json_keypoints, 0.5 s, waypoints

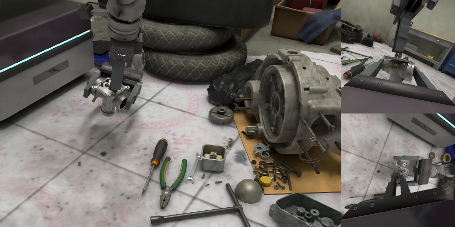R 487 -57 167, -28 16 -95, -53 80 29, 14. L 461 -60 116, 35 -93 5, -92 -34 21, 94. Camera 986 -717 598, -40 75 -53, 87 49 3
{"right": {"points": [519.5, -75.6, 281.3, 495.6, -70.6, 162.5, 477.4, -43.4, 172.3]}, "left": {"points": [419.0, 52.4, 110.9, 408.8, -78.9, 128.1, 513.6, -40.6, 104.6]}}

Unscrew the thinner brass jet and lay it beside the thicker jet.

{"right": {"points": [519.2, -75.6, 280.5, 491.5, -65.0, 163.8, 480.8, -49.1, 169.6]}, "left": {"points": [419.7, 52.4, 112.0, 414.2, -77.2, 128.4, 509.8, -42.3, 107.0]}}
